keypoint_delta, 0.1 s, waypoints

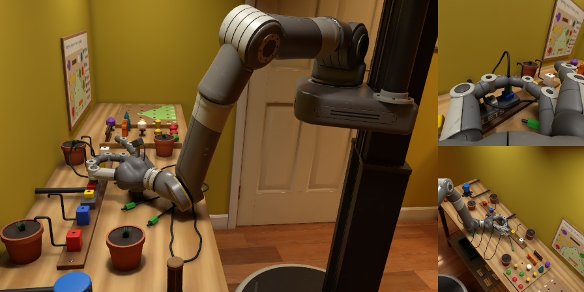R -311 399 902, -90 -6 43, 43 0 90, 0, tips 0 -16 159, 30 95 176, 0 5 162, -30 94 177. Camera 481, 2 35 94, 100 -6 0

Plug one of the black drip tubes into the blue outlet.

R500499500501502500501502500t500522484i500504499m500469470r500505498
